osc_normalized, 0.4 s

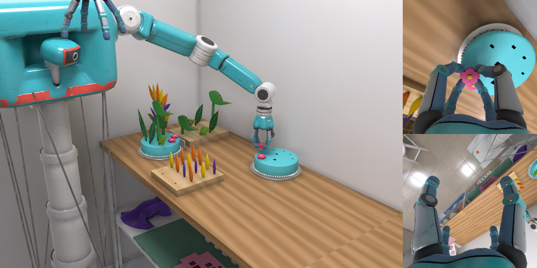R 419 21 604, 0 0 -100, 0 100 0, 126, tips 0 -73 123, 72 0 123, 0 72 123, -72 0 123. L 299 707 96, 0 -2 -100, 14 99 -2, 29, tips 0 22 123, 22 0 123, 0 -20 123, -20 0 123. Base. Camera 1392 -342 738, -76 53 -37, 57 82 -1

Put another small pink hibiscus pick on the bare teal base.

[0.000, 0.000, 0.000, 0.000, 0.000, 0.000, -1.00, 0.000, 0.000, 0.000, 0.000, 0.000, 0.000, 0.000, 0.000, 0.000, 0.000, 0.000, 0.000, 0.017, -0.002, -0.009, 0.002, 0.015, 0.002, 0.77, 0.000, 0.000, 0.000, 0.000, 0.000, 0.000, 0.000, 0.000, 0.000, 0.000, 0.000, 0.000, 0.000, 0.000, 0.000]
